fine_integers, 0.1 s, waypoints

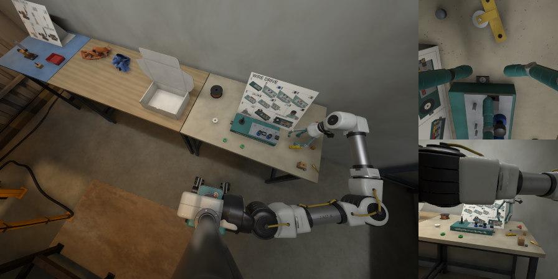R 538 -467 111, 8 15 -99, -77 63 3, 48, tips 0 -31 199, 26 15 199, -26 15 200. Base. Camera 104 -12 955, 35 9 -93, 21 -98 -1
53788,-46662,11120,-12798,27122,1497,4795,0,-3052,19905,2620,1510,19927,-2638,1502,19952,0,0,0

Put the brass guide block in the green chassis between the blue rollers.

53600,-51727,11105,-12638,26626,1823,5074,0,-3277,19904,2772,1581,19926,-2779,1571,19951,-62,-27,5
